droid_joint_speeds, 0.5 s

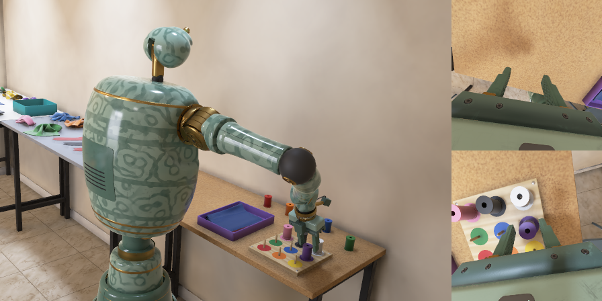R joints 43 87 -73 116 68 -51 58, 375 -437 49, 33 0 -95, 0 -100 -1, 47. L joints 50 67 -49 120 114 -117 -89, 395 332 156, 1 -1 -100, 10 -100 1, 60. Torso joints 348. Base. Camera -836 -1204 754, 69 67 -28, 71 -70 8

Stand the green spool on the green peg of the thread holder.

[0.17, -0.15, 0.17, -0.25, 0.41, -0.28, -0.26, 0.52, 0.00, 0.00, 0.00, 0.00, 0.00, 0.00, 0.00, 0.45, 0.000, 0.000, 0.000, 0.000]
